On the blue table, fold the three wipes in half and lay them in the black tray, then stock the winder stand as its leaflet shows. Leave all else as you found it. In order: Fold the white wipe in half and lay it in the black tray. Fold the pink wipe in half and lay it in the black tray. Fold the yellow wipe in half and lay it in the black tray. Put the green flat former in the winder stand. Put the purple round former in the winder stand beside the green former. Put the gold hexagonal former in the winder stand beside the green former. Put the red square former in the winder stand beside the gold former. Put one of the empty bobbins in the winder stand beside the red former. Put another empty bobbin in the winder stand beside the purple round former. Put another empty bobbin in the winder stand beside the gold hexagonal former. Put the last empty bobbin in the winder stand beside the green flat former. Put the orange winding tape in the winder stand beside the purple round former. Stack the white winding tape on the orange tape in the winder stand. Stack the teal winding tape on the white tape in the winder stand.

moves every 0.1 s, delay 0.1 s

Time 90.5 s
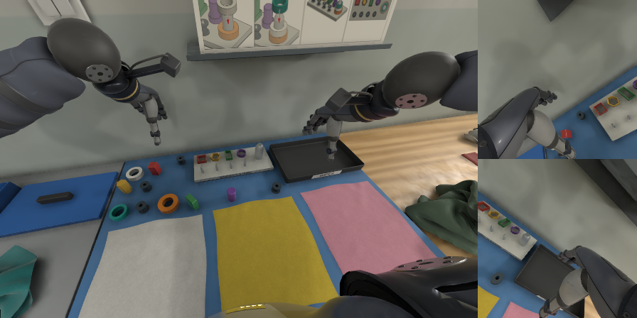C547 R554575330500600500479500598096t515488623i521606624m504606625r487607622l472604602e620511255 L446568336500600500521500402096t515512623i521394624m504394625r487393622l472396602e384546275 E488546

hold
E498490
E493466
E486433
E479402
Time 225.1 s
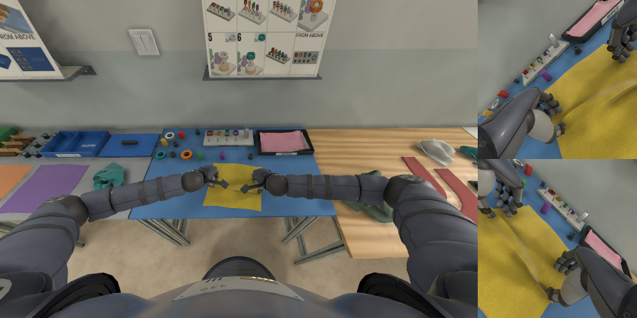C552 R521665333497600501481498598038t514520625i521573625m504573625r488573622l472575609e602594288 L471665337503600503484503401021t515468623i521433625m504432625r488439621l473436609e393601279 E500552

Rt501503499r500496500l500495500
Rt501507499i499497500m500498500
Rt501508499r500496500
R501504501500501499500t501509499 L498507497m500502500
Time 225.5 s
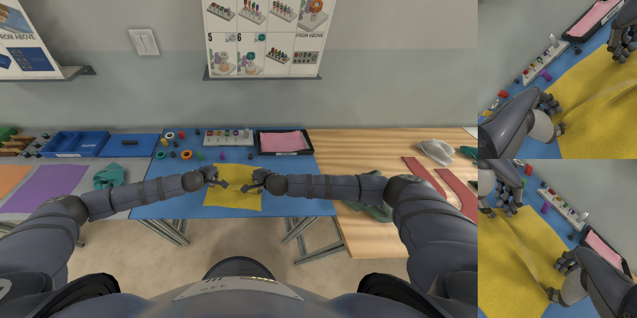C552 R521665333497600501480499598037t514520624i521572625m504573625r488570622l472571609e602594289 L471665337503600503484503401021t515468623i521433625m504432625r488439621l473436609e393601279 E500552

R501503501501501499500t501508499m500498500r500498500l500499500 L498505497
Rt501506499l500499500
R501502501501501500500t501504500l500498500 L499505498
Rt501503500r500499500
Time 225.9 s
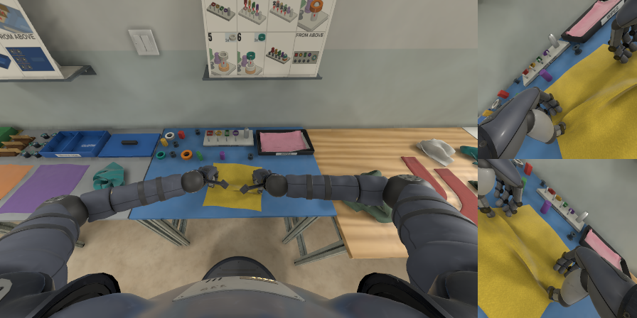C552 R521665332498600501481499598033t515522624i520570625m504571625r488567622l472570609e602594288 L471665337503600503484503401021t515468623i521433625m504431625r488439621l473436609e393601278 E500552

R500502502i501501500
Rr500499500
R500501501t501502500
Ri500500501r500504500l500504500
R500502501 L498504498
Ri500501500r500499500l500499500
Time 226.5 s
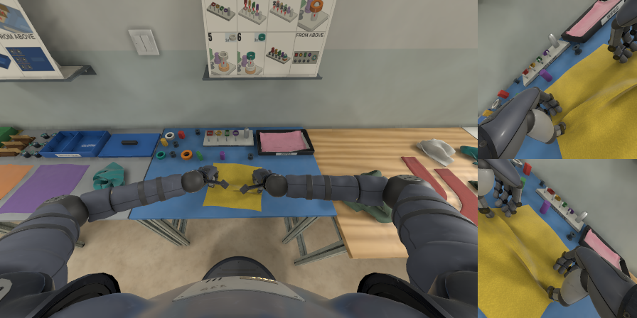C552 R521665332498600502482498598034t515522624i521571625m504570625r488567622l472569609e602594288 L471665337503600503484503401021t515468623i521433625m504432625r488439621l473436609e393601278 E500552

Rt501508499i500497499m500498500r500496500l500496500
Rt500504500i500496500r500498500l500498500 L499505498
Rt501507499i500496500m500499500r500498500l500498500
Rt502515497i499493499m500497499r500498500l500498500
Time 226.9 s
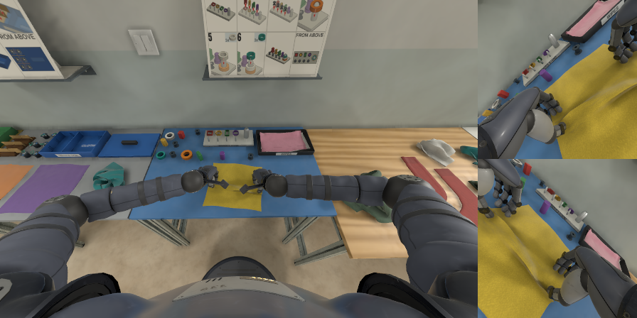C552 R521665332498600502482498598031t515523624i521569625m504569625r488566622l472568609e602594288 L471665337503600503484503401022t515468623i521433625m504431625r488439621l473436609e393601278 E500552

Rt502519496i499492498m500496499r500497500l500497500
Rt502523493i499490497m500494498r500497500l501497500 Lt500500501i500502500m500503500
R500501501i500492498m500494499r500497500l501497500 Lt501495499i500504499m500505499
R500502500t500506498i500496499r500497500l500497500 Lt501489496i499507498m500506498l500501500
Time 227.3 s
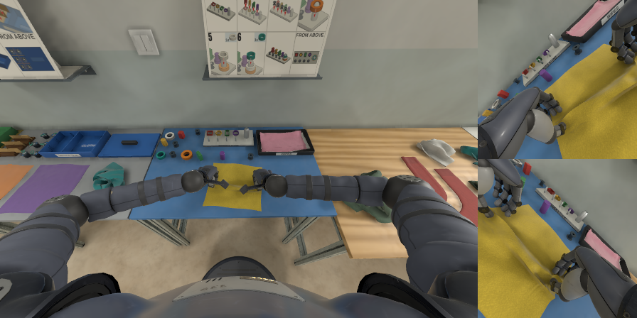C552 R521665332498600502482498598007t516541621i520560623m504565624r488564622l472566609e602594288 L471665337503600502484503401021t515469624i521433625m504432625r488439621l473436609e393601278 E500552

Rt500498501i500498500r500497500l500497500 L498504498t501489496i499507498m500507498r500501500
Rt499494503i500500501m500500501r500497500l500497500 Lt501492498i500504499m500505499
R500502500t499493503i500501501r500497500l500497500 Lt500499500i500501500
Rt499493503 L499503498t500502501l500501500
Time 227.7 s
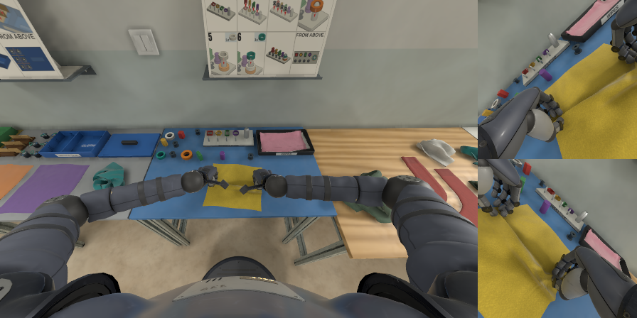C552 R521665332498600502482498598001t516543620i520558623m504561623r488560622l472562609e602595288 L471665337503600502484503401005t516458620i520440623m504436624r488439621l473437609e393601278 E500552

Rt499488503i501508502m500504502r500506500l500505500 L499504498t500503501i500499501m500503500r500501500l500502500
Rt500488503i501509502m500505502l500507500 Lt499504502i500498501m500502500
R500500500500500500500t500487503i501509502 L500500500500500500500t499504502
Rt500487503i501507502m500505502 Lm500503500r500501500
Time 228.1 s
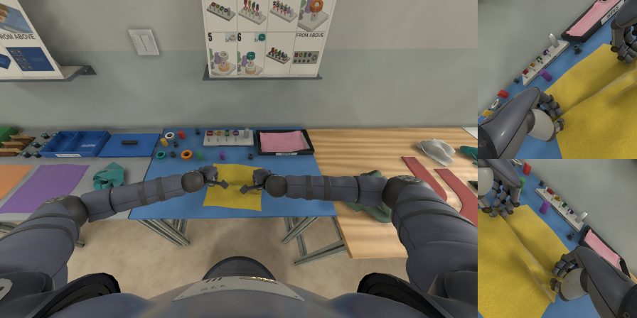C552 R521665333498600502482497598011t515536623i521561625m504562624r488563622l472565610e602595288 L471665337503600503484503401008t516461622i521440624m504436624r488440621l473438609e393601278 E500552

Rt500489502i500503500 Lt500501500l500501500
Rt500490502i500499500 Li500501500r500501500
Ri499497499 Lt500499500r500501500
Rt499491501m499500500 Lt500501500i500500501
Rm500499499 L500501500t500503501i500499501m500500501
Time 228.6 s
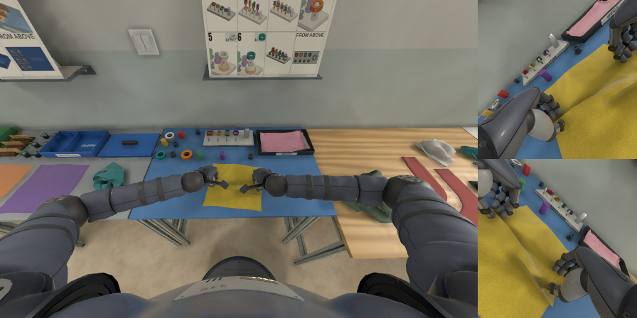C552 R521665333498600503482497598023t515529625i521566626m504567626r488565622l472567610e602594288 L471665337503600503484503401009t516462623i521439624m504438624r488441621l473440609e393601278 E500552

Rm500498499 L500502500l500501500
L500503500t500503501i500498500r500501500
Rt500495501
hold
Rt500496501 Lt500503501
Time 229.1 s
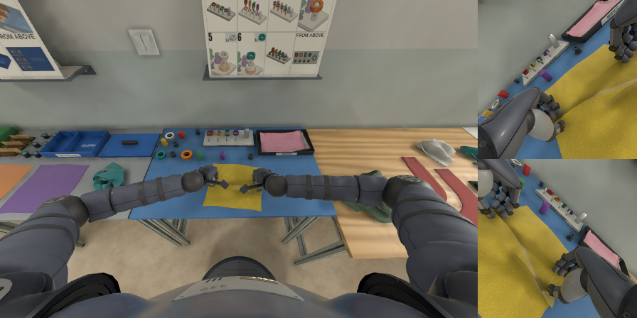C552 R521665333498600503482497598023t515527625i521565625m504565625r488565622l472567610e602594288 L471665337503600503484503401011t515464623i521438625m504439625r488442621l473441609e393602278 E500552

hold
Rt500496500
Rt500497500 Lt500495499i500504499m500502500
Lt501484495i500509498m500505499
Lt503475489i500514495m500508497
Rt500498501 Lt503477489i500512495m500508497r500501500l500501500
L499503499t502486493i499510496m500507498r500502500l500502500
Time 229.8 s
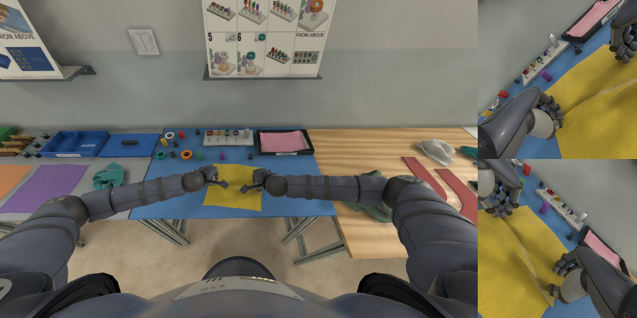C552 R521665333498600502482497598023t515527624i521565625m504565625r488565622l472567610e602594288 L471665337503600503484503401000t516452619i521445623m504441624r488443621l473441609e393602278 E500552

hold
Lt503489495i499511496m501504499r500502500l500502500
R500500500t500498500 L500500501500500500500t500511506i500499502m500501502r500504500l500504500
Lt500510506i500500502m500501502r500504500
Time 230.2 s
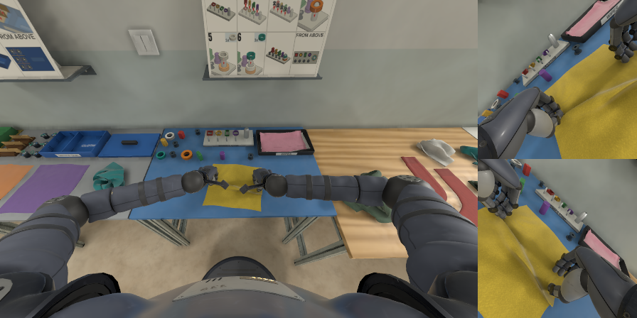C552 R521665333498600502482497598022t515528625i521565625m504565625r488565622l472567610e602594288 L471665337503600503484503401000t515449618i521444624m504445623r488445621l472443609e393602278 E500552

Rt500499500 Lt500508505i500501501m500502501r500505500l500504500
Lt500504503i500504500m500503501r500505500l500504500
Lt500500502i500505500m500504501r500505500l500504500
Rt500501500 Lt500499501m500504500l500504500
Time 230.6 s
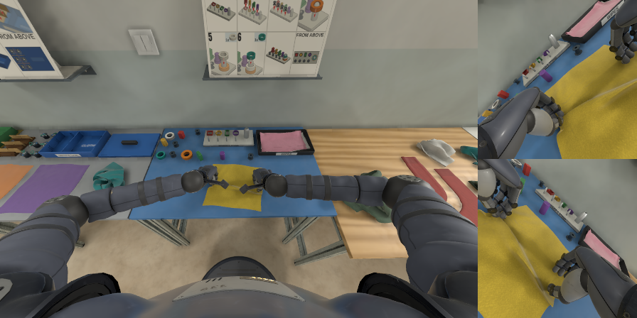C552 R521665333498600502482497598023t515527625i521565625m504565625r488565622l472567610e602594288 L471665337503600503484504401000t515455623i521444625m504447625r488450622l472447609e393601278 E500552

R500501501 Lt500498501i500507499m500505500
Rt500501500 Lt500497500i500508498
R500502502t500502500 Lt501494498m500503499
R500502504 Lt502479492i498514495m501508496
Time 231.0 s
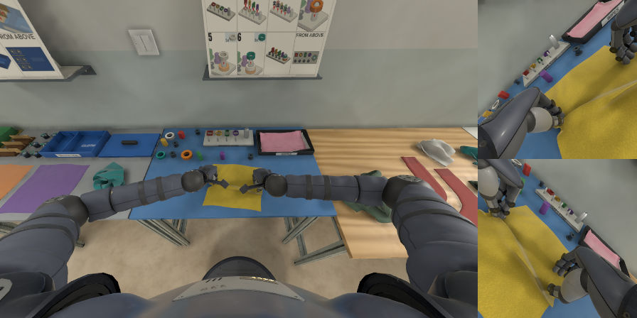C552 R521665333498600502482497598023t515527625i521565625m504565625r488565622l472567610e602594288 L471665338503600503484504401000t515455625i522447626m504450626r488453622l472451609e393601278 E500552

R500502506t500503500 L499504498t504468485i497520491m501511494
R500502507t500504499 Lt505468484i497521491
R501502507t500506499
R501502507t500507499
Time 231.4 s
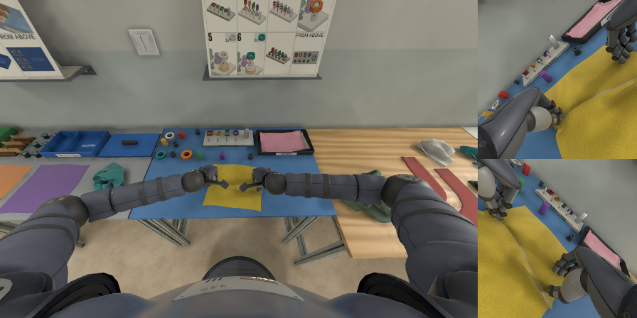C552 R520665334498600502482498598026t515524625i521565625m504565625r488565622l472567610e601594289 L472665337503600503484504401000t513450623i522449626m502452625r488453621l472451609e393602279 E500552

R500502507t500507499
R500501508t500508499
R500502508t500508498
R500501507t500506498
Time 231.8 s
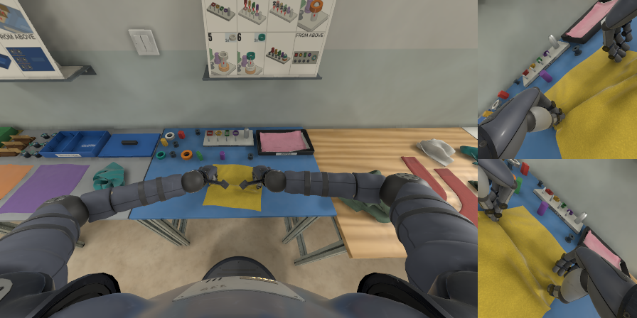C552 R521665337498600502482498598022t515528625i521565625m504565625r488565622l472567610e601594289 L472665337503600503484504401000t513450623i522450626m502452625r488453621l472451609e393602279 E500552

R500501505
Rt500501500
Rt500497501
Rt500497501
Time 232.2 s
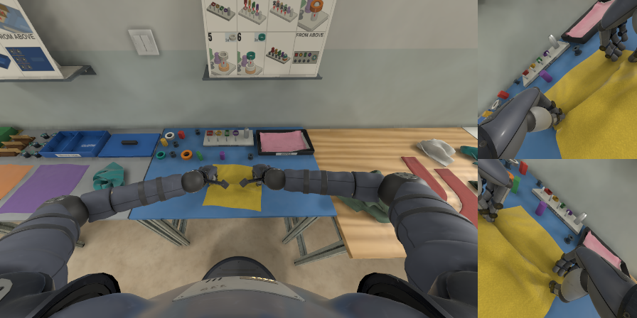C552 R521665339498600502482497598017t515532624i521565625m504564625r488565622l472567610e600594290 L472665337503600503484504401000t513450623i522450626m502452625r488453621l472451609e393602278 E500552

Rt500496501
R500499500t500496501
R500496500t500495501 L499502500
R500493500 L499501500
R500491500t500499500m500501500r500501500l500501500 L499500500
R500490500t500492500i500509500m500509500r500509500l500509500 L499498500
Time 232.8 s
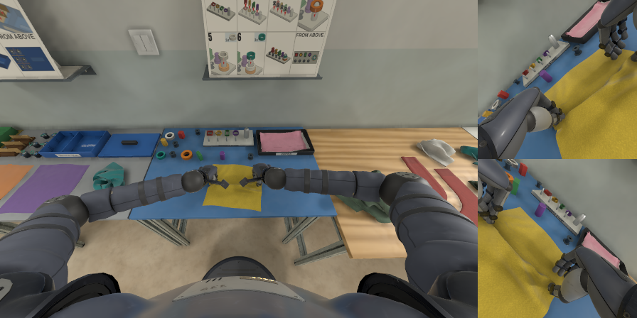C552 R521663338498600502482497598022t515528625i521565625m504564625r488565622l472567610e601593290 L472665337503600503484503401000t513450623i522450626m502452625r488453621l472451609e393601278 E500552

R500490500t500491500i500510500m500511500r500510500l500510500 L499497500
R500491499 L500496500
R500493497m500504500r500504500 L500496500
R500495495 L500496500
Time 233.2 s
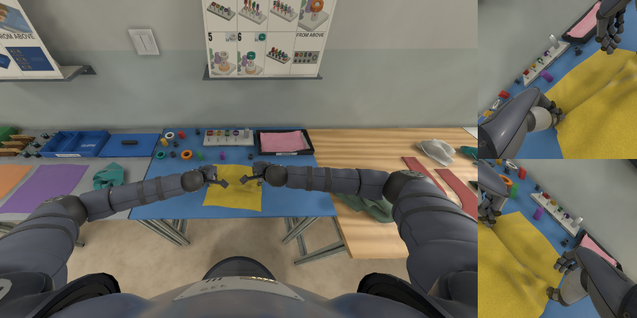C552 R521659338498600502482497598040t515520625i521574625m504574625r488574622l472577610e602591290 L471664337503600503484503401000t513449623i522450626m502452625r488454621l472451609e393601278 E500552

R500498493 L500495500
R500499493499499501500 L500496500
R500500495 L500497500m503510495
R500500497500500500500
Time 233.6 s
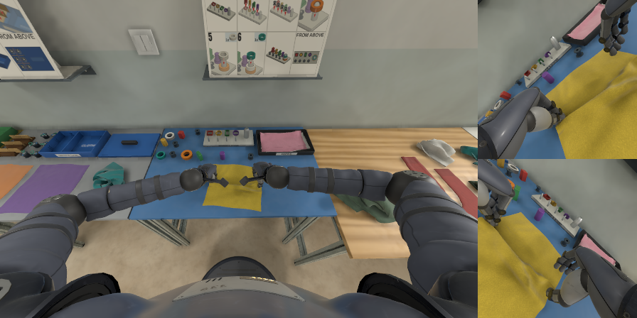C552 R521658336498600502481498598042t515519625i521575625m504575625r488576622l472577610e603591289 L471662337503600503484503401000t513449623i522450626m502452625r488454621l472451609e393600278 E500552

Lt502504501i499502499m502499500r500498500l500499500
R500500500 Lt502507501i499500500m502497500r500496500l500496500
hold
hold
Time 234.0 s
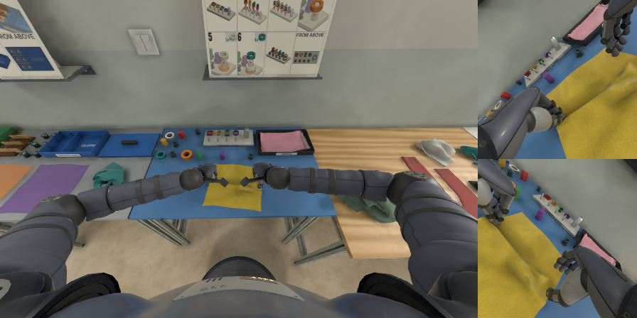C552 R521658335498600502481498598042t515519625i521575625m504575625r488576622l472577610e603591289 L471661337503600503484503401000t514452624i522447626m503451626r488452621l472450609e392600278 E500552

Lt501499499i499505498m500500499
Lt501499499
Lt501502500i500503499m499499500
Lt501501500
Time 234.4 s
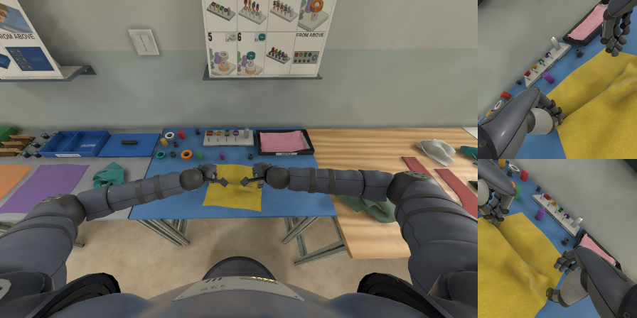C552 R521658335498600502481498598042t515519625i521575625m504575625r488576622l472577610e603591289 L471662337503600503484503401000t514453623i522447626m504451625r488450621l472447609e392600278 E500552

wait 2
Lt501502500i500501499m500498501r500499500l500499500
L501499500t500510501i501492501m499491502r499491501l499492501
Lt500523501i502482501m498479502r499483501l498483501
Lt500528501i500477500m499476501r500480500l500479501
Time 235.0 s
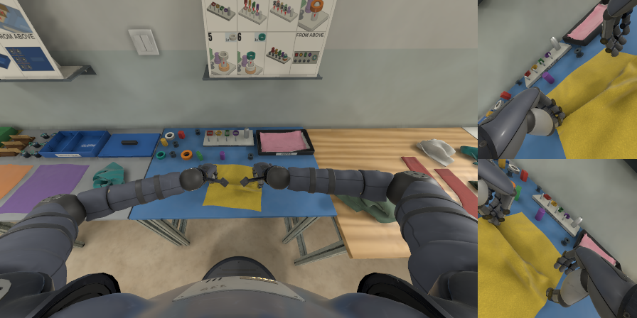C552 R521658335498600502481498598042t515519625i521575625m504575625r488576622l472577610e603591289 L471661337503600503484503401000t514455623i523447626m503449625r488448622l472445609e393600278 E500552

L500499500t500521500i499484500m501484500r501487499l501485500
L501498500i498490499m502490499r501491499l501491499
L501498500499500500500i499497499r500494500l501495499
Li499499499m501498499
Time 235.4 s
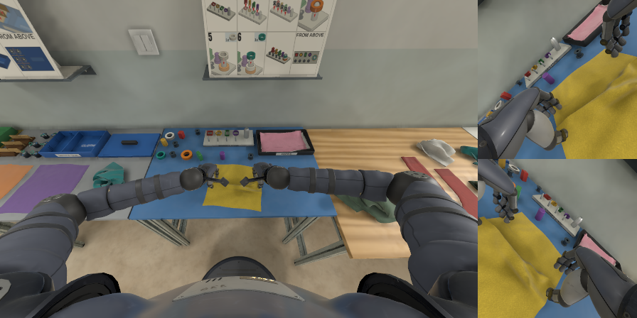C552 R521658335498600502481498598042t515519625i521575625m504575625r488576622l472577610e603591289 L472661337503600503484503401042t514482624i522425627m503426626r488428621l472425610e393600279 E500552

L500499501t501500501
Lr500499500
L501499500t501499501
L501499500
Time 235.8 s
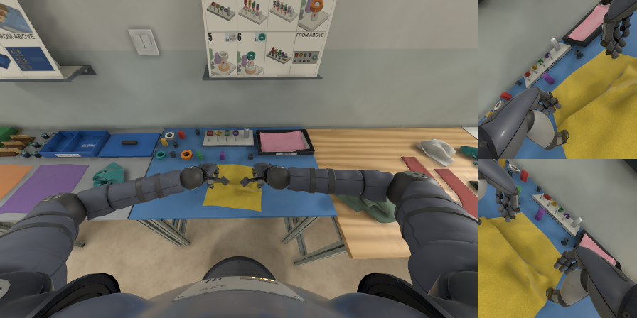C552 R521658335498600502481498598042t515519625i521575625m504575625r488576622l472577610e603591289 L472661337503600502484502401045t515483624i521424626m504424625r488424622l472422609e393600279 E500552

L501499500
hold
L500499500
L500499500499500501500
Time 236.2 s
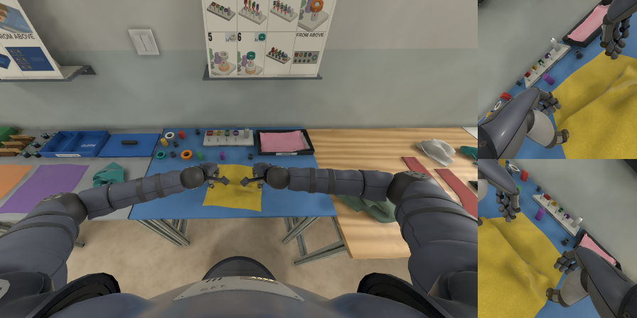C552 R521658335498600502481498598042t515519625i521575625m504575625r488576622l472577610e603591289 L472660337503600502484502401044t515483625i521424626m504424625r488424622l472422609e393600279 E500552

hold
L500500500500500500500
L500500500
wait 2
L500502500
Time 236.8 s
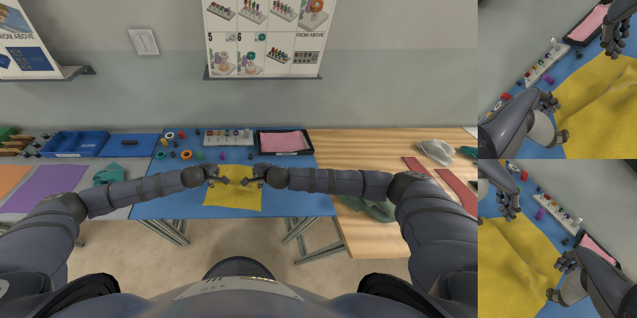C552 R521658335498600502481498598042t515519625i521575625m504575625r488576622l472577610e603591289 L472660337502600501484502401044t515483625i521424626m504424625r488424622l472422609e393600280 E500552

L500504500
L500505500
L500506500
L500507499
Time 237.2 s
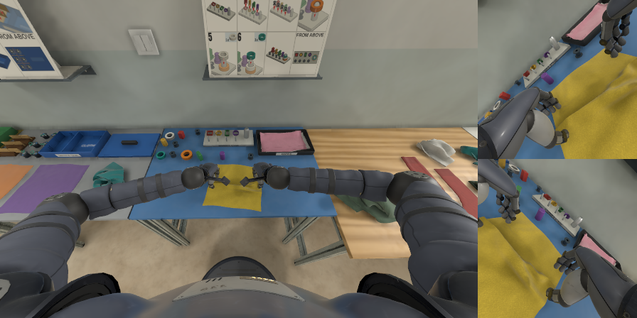C552 R521658335498600502481498598042t515519625i521575625m504575625r488576622l472577610e603591289 L472662337502600501484502401044t515483625i521424626m504424625r488424622l472422609e394600279 E500552

L499506499
L500504500
L500503500
hold
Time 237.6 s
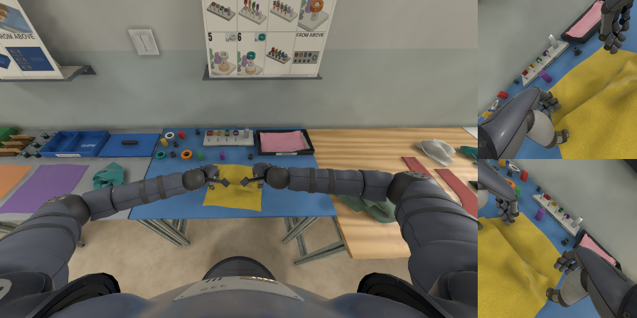C552 R521658335498600502481498598042t515519625i521575625m504575625r488576622l472577610e603591289 L472664337502600501484502401044t515483625i521424626m504424625r488424622l472422609e394602279 E500552

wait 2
L500500500
L500502500
L500503500501499500500
L500503500
